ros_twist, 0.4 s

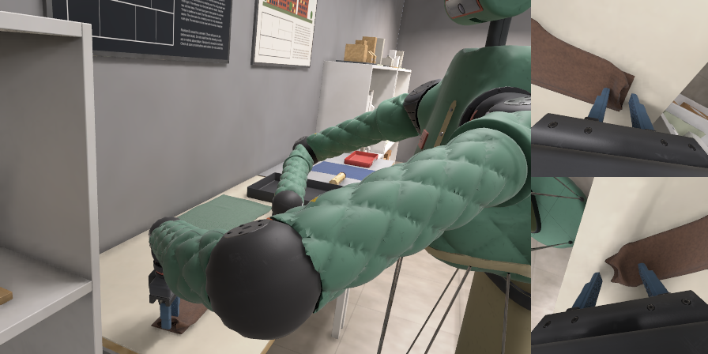R 476 -118 29, 5 2 -100, 94 32 6, 65. L 714 134 29, -1 -6 -100, 13 99 -6, 35. Base. Camera 494 932 618, 3 -96 -28, -99 -6 8

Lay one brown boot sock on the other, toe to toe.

right_twist: {linear: {x: -0.004, y: 0.001, z: 0.056}, angular: {x: -0.01, y: -0.03, z: 0.00}}
right_gripper: {position: 0.065}
left_twist: {linear: {x: -0.047, y: 0.122, z: 0.139}, angular: {x: 0.00, y: 0.00, z: 0.00}}
left_gripper: {position: 0.036}
cmd_vel: {linear: {x: 0.000, y: 0.000}, angular: {z: 0.000}}
